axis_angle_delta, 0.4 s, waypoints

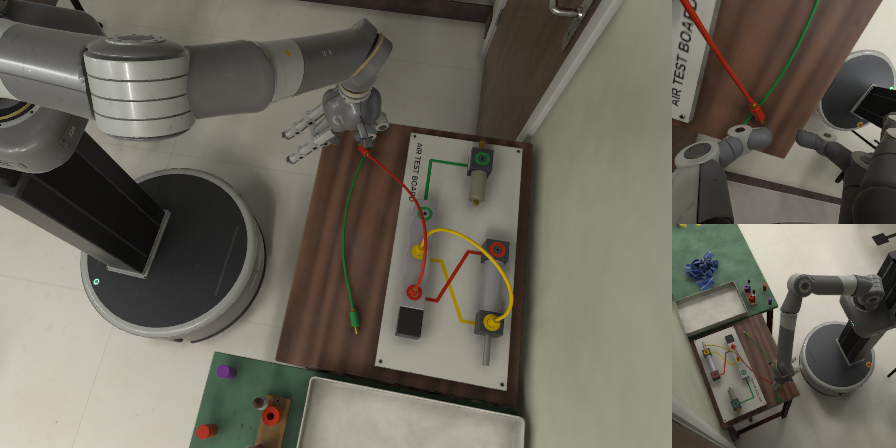R 583 181 74, -9 -4 -99, -89 -44 10, 27, tips 0 -27 158, 30 125 157, 0 24 160, -30 123 159. Camera 714 -340 1008, -11 33 -94, 97 23 -3

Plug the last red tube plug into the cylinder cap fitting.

position: 2.3 0.8 -1.5; rotation: -0.08 -0.11 0.99 9.8; gripper: 2.1; thumb: 0.0 0.2 -0.1; index: 0.0 0.0 0.0; middle: 0.0 -0.5 -0.2; ring: 0.0 0.1 -0.1
